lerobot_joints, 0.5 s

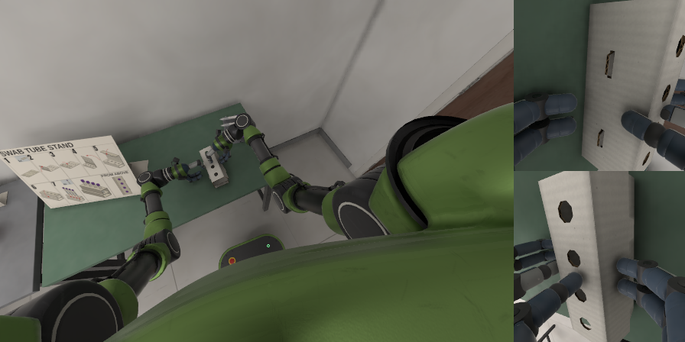R joints -7 19 78 67 -92 97, 565 1 83, -5 45 -89, 7 -89 -45, 33, tips 0 -25 145, 12 25 147, -12 25 147. L joints 9 17 59 91 -95 76, 559 78 36, 7 -79 -61, 5 -61 79, 38, tips 0 28 129, 12 -27 130, -12 -27 130. Torso joints 646. Base. Camera 92 -22 832, 42 -16 -89, -36 -93 0
{"right_j1.pos": -6.6, "right_j2.pos": 19.1, "right_j3.pos": 78.0, "right_j4.pos": 66.9, "right_j5.pos": -91.5, "right_j6.pos": 97.4, "right_grip.pos": 27, "right_thumb_x.pos": 0.0, "right_thumb_y.pos": -25.3, "right_thumb_z.pos": 145.4, "right_index_x.pos": 11.5, "right_index_y.pos": 25.5, "right_index_z.pos": 146.9, "right_middle_x.pos": -11.5, "right_middle_y.pos": 25.1, "right_middle_z.pos": 146.7, "left_j1.pos": 9.3, "left_j2.pos": 16.7, "left_j3.pos": 58.9, "left_j4.pos": 90.9, "left_j5.pos": -95.0, "left_j6.pos": 75.6, "left_grip.pos": 30, "left_thumb_x.pos": 0.0, "left_thumb_y.pos": 27.7, "left_thumb_z.pos": 128.7, "left_index_x.pos": 11.5, "left_index_y.pos": -27.4, "left_index_z.pos": 130.5, "left_middle_x.pos": -11.5, "left_middle_y.pos": -27.3, "left_middle_z.pos": 130.4, "t1.pos": 646.3, "forward.pos": 0.0, "left.pos": 0.0, "turn_left.pos": 0.0}

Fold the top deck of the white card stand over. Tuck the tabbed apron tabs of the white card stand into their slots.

{"right_j1.pos": -5.2, "right_j2.pos": 18.9, "right_j3.pos": 73.8, "right_j4.pos": 73.3, "right_j5.pos": -90.3, "right_j6.pos": 93.0, "right_grip.pos": 26, "right_thumb_x.pos": 0.0, "right_thumb_y.pos": -25.4, "right_thumb_z.pos": 145.4, "right_index_x.pos": 11.5, "right_index_y.pos": 23.4, "right_index_z.pos": 146.0, "right_middle_x.pos": -11.5, "right_middle_y.pos": 23.2, "right_middle_z.pos": 146.8, "left_j1.pos": 9.2, "left_j2.pos": 16.8, "left_j3.pos": 58.4, "left_j4.pos": 91.0, "left_j5.pos": -94.9, "left_j6.pos": 75.3, "left_grip.pos": 33, "left_thumb_x.pos": 0.0, "left_thumb_y.pos": 30.7, "left_thumb_z.pos": 130.7, "left_index_x.pos": 11.5, "left_index_y.pos": -28.4, "left_index_z.pos": 131.3, "left_middle_x.pos": -11.5, "left_middle_y.pos": -27.9, "left_middle_z.pos": 130.4, "t1.pos": 646.1, "forward.pos": 0.0, "left.pos": -0.2, "turn_left.pos": 0.0}
